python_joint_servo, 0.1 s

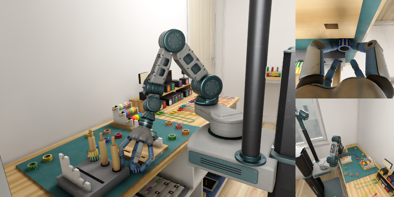R joints 36 -86 30 135 -22 -13 -83, 347 280 826, 1 58 -81, -70 58 42, 61, tips 0 -41 157, 40 0 157, 0 39 157, -38 0 157. Torso joints 578. Base. Camera -181 799 1294, 61 -75 -26, -78 -62 -7
arm.servo_j([0.629, -1.503, 0.518, 2.355, -0.390, -0.222, -1.456])
arm.gripper.move(0.061)
arm.move_thumb(0.000, -0.041, 0.157)
arm.move_index(0.040, 0.000, 0.157)
arm.move_middle(0.000, 0.039, 0.157)
arm.move_ring(-0.038, 0.000, 0.157)
torso.move(0.578)
base.move(0.000, 0.000, 0.000)

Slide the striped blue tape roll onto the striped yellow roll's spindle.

arm.gripper.move(0.057)
arm.move_thumb(0.000, -0.040, 0.157)
arm.move_middle(0.000, 0.035, 0.157)
arm.move_ring(-0.035, 0.000, 0.157)
